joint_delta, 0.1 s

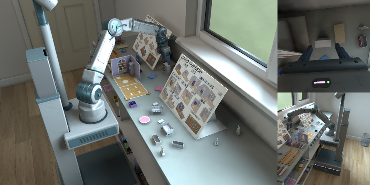R joints -42 42 -31 78 20 55 11, 652 236 825, 20 -1 -98, -1 -100 0, 74. Torso joints 341. Base. Camera -110 -1229 1710, 29 77 -57, 92 -38 -5

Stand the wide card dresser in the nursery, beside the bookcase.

R500503501499501498501500 B500500500
